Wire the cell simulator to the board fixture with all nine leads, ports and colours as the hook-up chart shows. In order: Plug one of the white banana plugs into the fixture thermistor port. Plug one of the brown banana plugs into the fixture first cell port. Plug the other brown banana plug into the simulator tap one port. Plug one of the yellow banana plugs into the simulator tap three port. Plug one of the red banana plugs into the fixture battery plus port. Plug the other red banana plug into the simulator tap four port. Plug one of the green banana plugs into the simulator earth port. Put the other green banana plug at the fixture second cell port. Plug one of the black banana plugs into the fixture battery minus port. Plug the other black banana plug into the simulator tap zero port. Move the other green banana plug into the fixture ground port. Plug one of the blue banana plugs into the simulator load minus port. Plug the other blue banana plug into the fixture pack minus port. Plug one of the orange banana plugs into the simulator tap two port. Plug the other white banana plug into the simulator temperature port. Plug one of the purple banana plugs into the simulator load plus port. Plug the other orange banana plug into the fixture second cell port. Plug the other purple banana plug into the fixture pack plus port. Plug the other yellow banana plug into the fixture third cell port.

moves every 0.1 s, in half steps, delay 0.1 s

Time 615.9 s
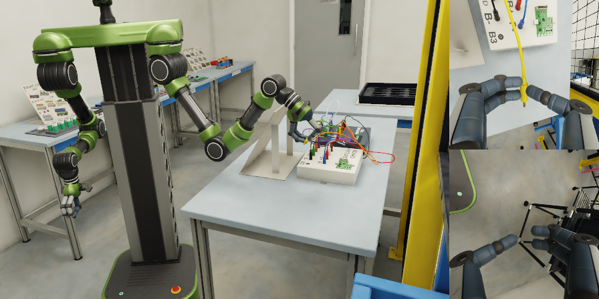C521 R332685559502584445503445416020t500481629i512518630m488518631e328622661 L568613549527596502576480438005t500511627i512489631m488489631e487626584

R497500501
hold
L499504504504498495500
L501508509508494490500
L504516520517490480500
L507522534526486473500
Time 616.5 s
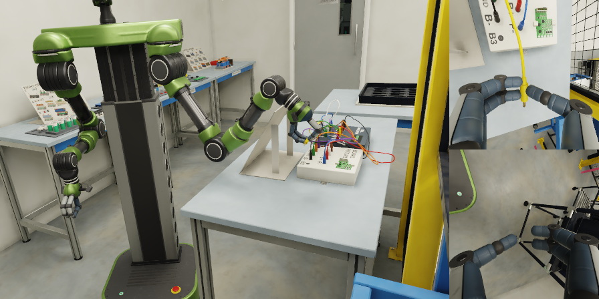C521 R331685559502584445503445416020t500481629i512518630m488518631e329622661 L568614549529596504576479439005t500511627i512489631m488489631e486627584

L510528546535484465500t500496498i500506496
L512530551541484461500t500495498i500507496m500505498
L510530550546488459500t500494497m500506497
L509530547550492460500i500507496
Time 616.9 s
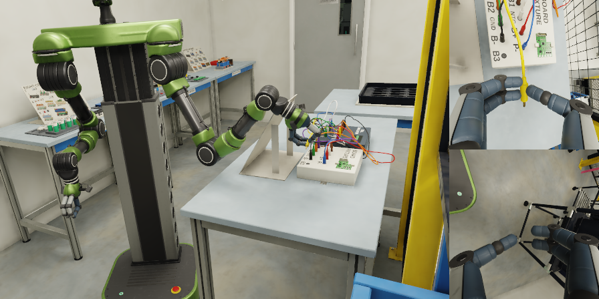C521 R331685559502584445503445416020t500481629i512518630m488518631e329622661 L571618557544587524578476442005t500511628i512490630m488489631e477632586

L507528542553498463500
L507528536555500468500t500493497
L506526534556504471500
L504524531558506473500
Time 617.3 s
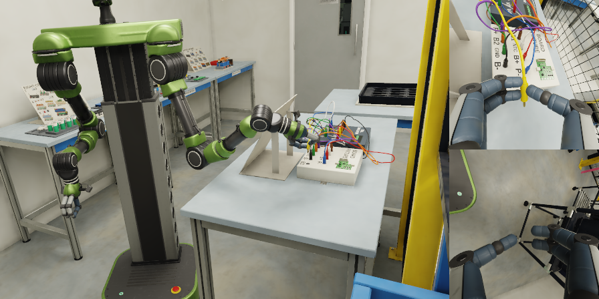C521 R331685559502584445503445416020t500481629i512518630m488518631e329622661 L573623565560564548574478437004t500511628i512490630m488490631e466636590

L504522533559506476500
L504522533558506478500
L504522533558508479500
L506522534555508481500
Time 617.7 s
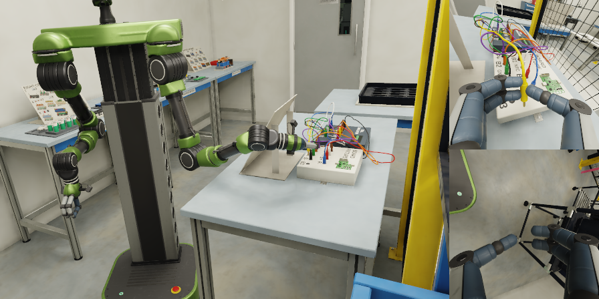C521 R331685559502584445503445416020t500481629i512518630m488518631e329622661 L574626571569535564570491429004t500511628i512489630m488490631e458639595

L503520528548508484500
L501516522535506491500
L500510513521504494500
hold
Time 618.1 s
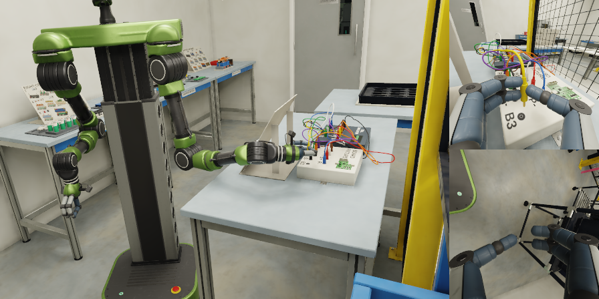C521 R331685559502584445503445416020t500481629i512518630m488518631e329622661 L575629576574509567566506425004t500511628i512489630m488490631e452640599

hold
hold
L496508499501500498500
L497516497503500499500
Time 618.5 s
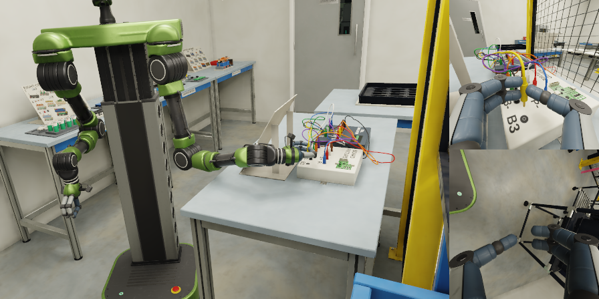C521 R331685559502584445503445416020t500481629i512518630m488518631e329622661 L575630576575505566566509425004t500511628i512489630m488490631e451641600

L497524497
L498524499
L497522501
L497520501
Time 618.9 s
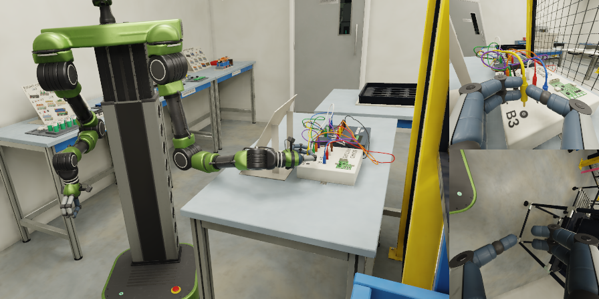C521 R331685559502584445503445416020t500481629i512518630m488518631e329622661 L575633576575504566566509425004t500511628i512489630m488490631e451641600

L497514501
L498512499
L498510499
L500510500
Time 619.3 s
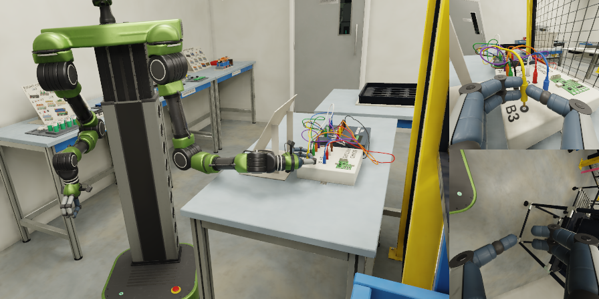C521 R331685559502584445503445416020t500481629i512518630m488518631e329622661 L575636576575504566566509425004t500511628i512489630m488490631e451641600

L499510502
L499510502
L497508501
hold
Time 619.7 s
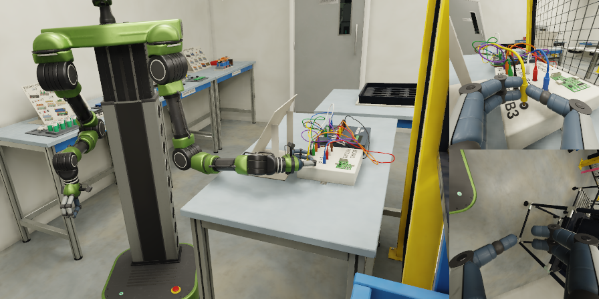C521 R331685559502584445503445416020t500481629i512518630m488518631e329622661 L575638576575504566566509425004t500511628i512489631m488489631e450641600

hold
hold
L498504499497500503500t500489493i500511493m500509495
L496504499496500507500t500487491i500513492m500511494
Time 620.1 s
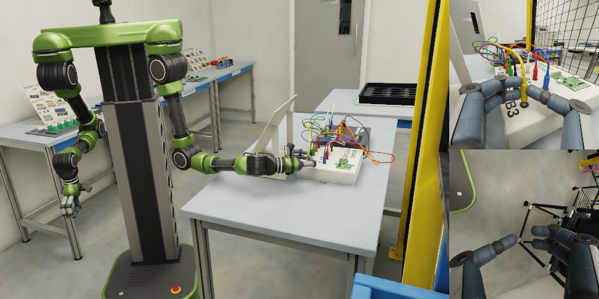C521 R331685559502584445503445416020t500481629i512518630m488518631e329622661 L575639576575504566566509425004t500511628i512489631m488490631e450641600

L496508499496500507500t500487491m500512494
L498512499
L498516499i500514492
L500518500
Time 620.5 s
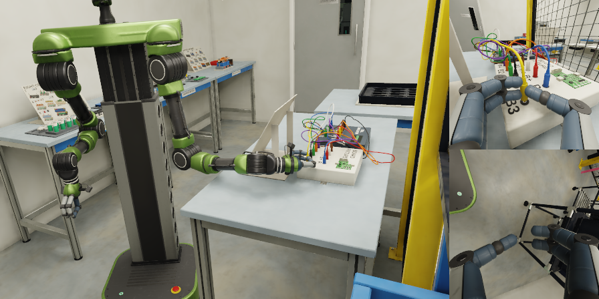C521 R331685560502584445503445416020t500481629i512518630m488518631e329622661 L575640576575507566565509425002t500509627i512489630m488490631e450641600

L498522499
L500526500
L500526500
Li500512493m500512492
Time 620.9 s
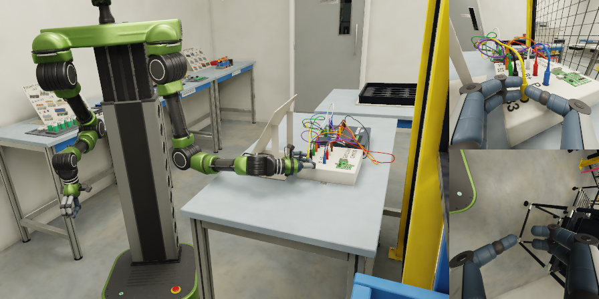C521 R331685560502584445503445416020t500481629i512518630m488518631e329622661 L574642575575507566565509425002t500509626i512490631m488490631e450641600

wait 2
L499508502
L499502502
L500498500
L500496500
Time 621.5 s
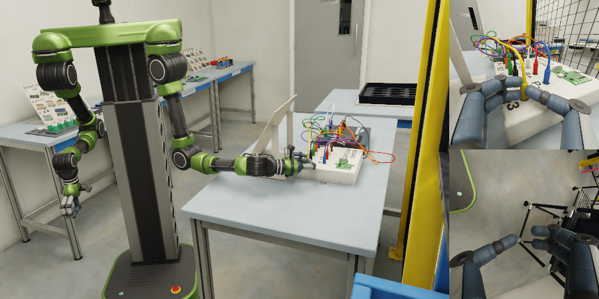C521 R331685560502584445503445416020t500481629i512518630m488518631e329622661 L575642575575507566565509425002t500509626i512490631m488490631e450641600

hold
hold
L498496499
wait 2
L497500501t500494497i500507497m500506497
L497502501t500501500i500501500m500501500
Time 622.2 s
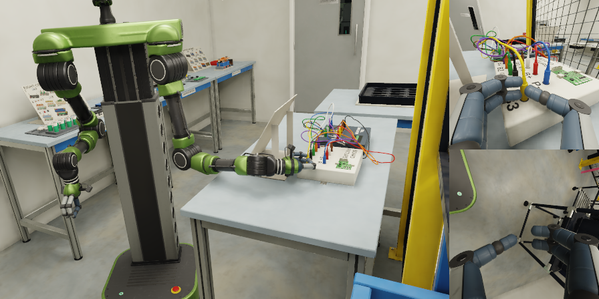C521 R331685559502584445503445416020t500481629i512518630m488518631e329622661 L575641575575508566565510425002t500509626i512490631m488490631e450641600

Lt500502500i500499500m500499500
L496500499t500503500i500497500m500497500
L485492489t500503499i500496499m500496499
L470478475t500506500i500493499m500492499
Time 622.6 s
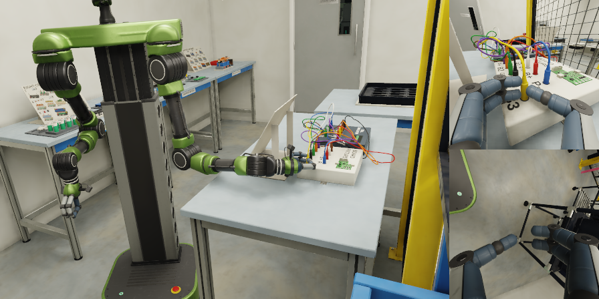C521 R331685559502584445503445416020t500481629i512518630m488518631e329622661 L574642575575507566565510425006t500512627i512488631m488489632e450641600

L464446464t500505502m500494500
L463416460t500504503i500497500m500496500
L472388459t500503502
L481374458
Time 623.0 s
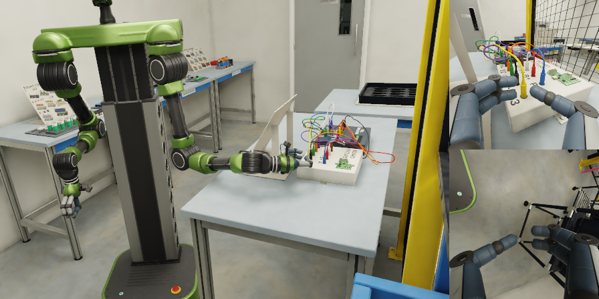C521 R331685559502584445503445416020t500481629i512518630m488518631e329622661 L569634570575508566565510425018t500517628i512482630m488482631e449641600

L490370450
L493376439
L497404416
L497442402
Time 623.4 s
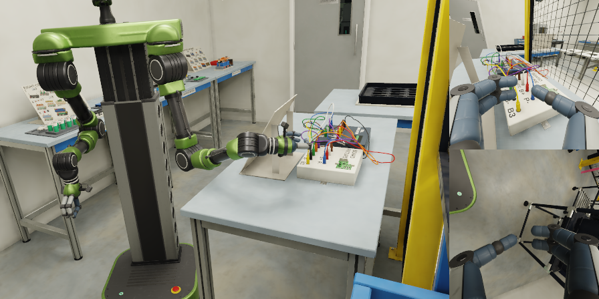C521 R331685559502584445503445416020t500481629i512518630m488518631e329622661 L567613561575508566565509425020t500519629i512482631m488482631e456639593

L499502411
L499550434
L500574464
L499568483
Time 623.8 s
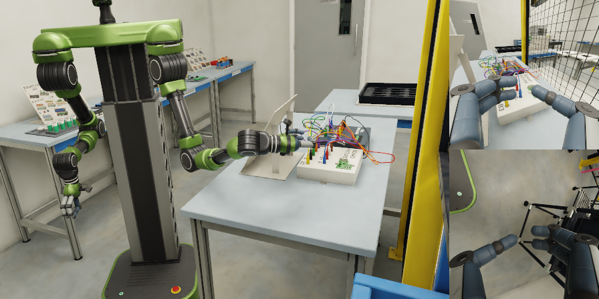C521 R331685559502584445503445416020t500481629i512518630m488518631e329622661 L567609546574508566566510425020t500519629i512482631m488482631e461636583

L497544495
hold
hold
hold
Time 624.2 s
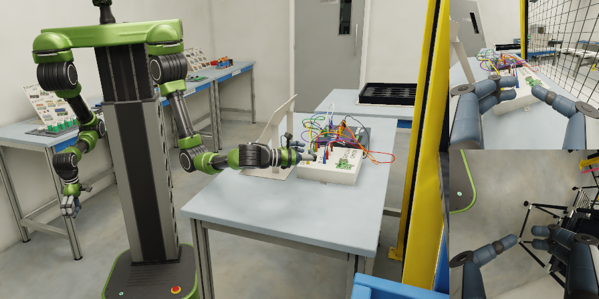C521 R331685559502584445503445416020t500481629i512518630m488518631e329622661 L567619544575507566566510425020t500519629i512482631m488482631e460636584

hold
L499498502
hold
hold
L501498503
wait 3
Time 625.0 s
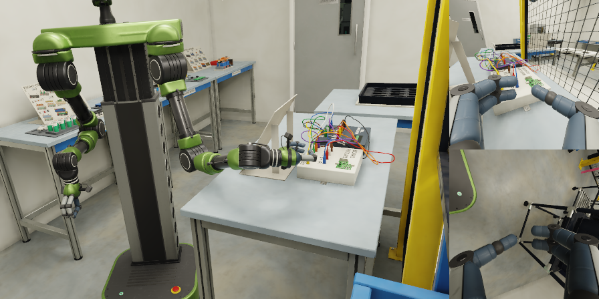C521 R331685559502584445503445416020t500481629i512518630m488518631e329622661 L567619544575508566565510425020t500519629i512482631m488482631e460636584

hold
hold
hold
hold
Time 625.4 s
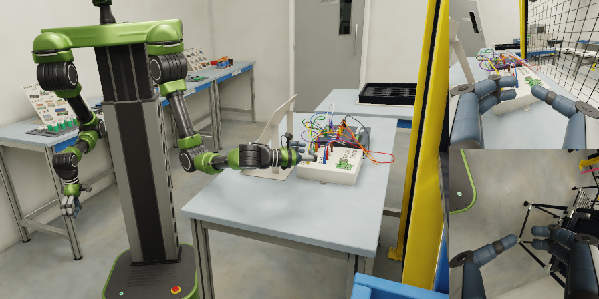C521 R331685559502584445503445416020t500481629i512518630m488518631e329622661 L567619544575508566565510425020t500519629i512482631m488482631e460636584

hold
hold
hold
hold
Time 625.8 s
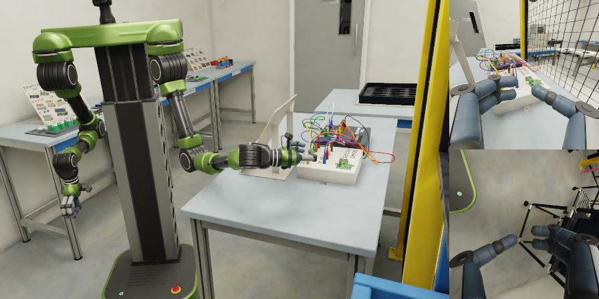C521 R331685559502584445503445416020t500481629i512518630m488518631e329622661 L567619544575508566565510425020t500519629i512482631m488482631e460636584

done
